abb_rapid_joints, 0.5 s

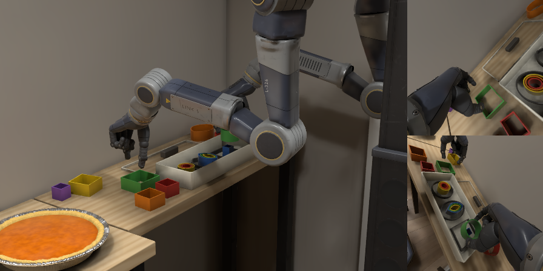R joints -26 -6 19 109 18 -70 -26, 408 -115 90, 0 0 -100, 84 54 0, 31, tips 15 15 124, 15 77 125, 7 45 63, -10 42 57, -22 42 51. L joints -27 6 34 95 14 -64 -27, 490 179 75, 4 -2 -100, -95 30 -4, 31, tips 14 -15 124, 15 -79 126, 6 -44 74, -10 -40 66, -21 -39 59. Torso joints 744. Base. Camera -519 1290 611, 56 -77 -31, -81 -58 -1
T_ROB_R: MoveAbsJ [-25.6,-5.7,18.8,108.8,17.7,-69.7,-26.3], vmax, fine, tool0;
T_ROB_R: g_MoveTo 30.5;
T_ROB_R: Set_thumb [14.7,15.4,124.1];
T_ROB_R: Set_index [14.9,77.1,125.2];
T_ROB_R: Set_middle [6.5,44.8,62.8];
T_ROB_R: Set_ring [-10.3,42.1,56.7];
T_ROB_R: Set_little [-21.8,41.6,51.3];
T_ROB_L: MoveAbsJ [-27.1,5.8,33.6,95.4,13.9,-64.3,-26.7], vmax, fine, tool0;
T_ROB_L: g_MoveTo 31.1;
T_ROB_L: Set_thumb [14.3,-15.1,124.3];
T_ROB_L: Set_index [14.7,-78.7,125.6];
T_ROB_L: Set_middle [6.4,-43.7,74.0];
T_ROB_L: Set_ring [-9.9,-39.9,66.1];
T_ROB_L: Set_little [-21.1,-38.8,59.5];
Set_torso [744.2];
Set_base [0.0,0.0,0.0];

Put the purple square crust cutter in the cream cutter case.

T_ROB_R: MoveAbsJ [-34.2,1.2,7.8,103.0,3.9,-67.1,-6.6], vmax, fine, tool0;
T_ROB_R: g_MoveTo 15.2;
T_ROB_R: Set_thumb [15.5,27.8,122.3];
T_ROB_R: Set_index [16.0,65.5,123.5];
T_ROB_R: Set_middle [6.5,44.9,62.6];
T_ROB_R: Set_ring [-10.6,42.4,56.5];
T_ROB_R: Set_little [-21.3,41.2,51.5];
T_ROB_L: MoveAbsJ [-18.3,19.3,43.7,83.0,9.4,-61.6,-35.2], vmax, fine, tool0;
T_ROB_L: g_MoveTo 31.3;
T_ROB_L: Set_thumb [14.4,-15.1,124.3];
T_ROB_L: Set_index [14.8,-78.5,125.6];
T_ROB_L: Set_middle [6.5,-43.9,73.5];
T_ROB_L: Set_ring [-10.0,-40.0,65.7];
T_ROB_L: Set_little [-20.8,-38.8,59.5];
